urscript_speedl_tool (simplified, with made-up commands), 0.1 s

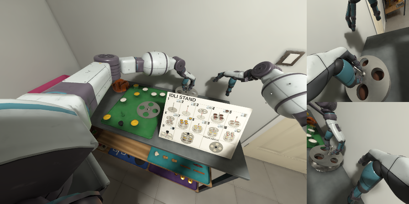R 500 434 625, -6 98 21, -27 -21 94, 119, tips 21 -14 152, 30 130 154, 6 130 154. L 281 513 711, 0 100 0, -94 0 -33, 19, tips 21 -38 153, 34 -78 154, 8 -77 154. Base. Head 42 43. Camera 629, 0 69 73, 100 0 0

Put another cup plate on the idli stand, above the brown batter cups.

right: speedl(in_tool([0.000, 0.000, 0.000, 0.00, 0.00, 0.00]), a=5)
right: rq_move(0)
right: set_thumb([0.000, 0.000, 0.000])
right: set_index([0.000, 0.000, 0.000])
right: set_middle([0.000, 0.000, 0.000])
left: speedl(in_tool([-0.162, 0.098, -0.098, 0.00, -0.01, -0.04]), a=5)
left: rq_move(165)
left: set_thumb([0.001, 0.031, 0.001])
left: set_index([-0.005, -0.037, 0.000])
left: set_middle([0.000, -0.032, 0.000])
set_base([0.000, 0.000, 0.00])
set_head([0.00, 0.00])
